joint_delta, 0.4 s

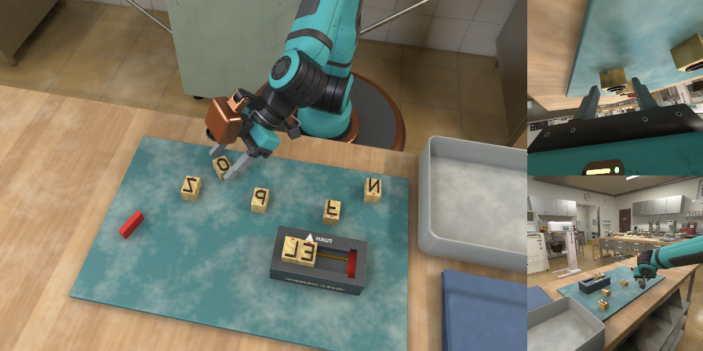R joints 2 -13 126 -49 40 73, 611 -130 43, 52 -51 -69, 69 72 -1, 58. Camera 1080 98 745, -54 -17 -82, -30 95 1

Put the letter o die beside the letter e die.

R500501501499499502460
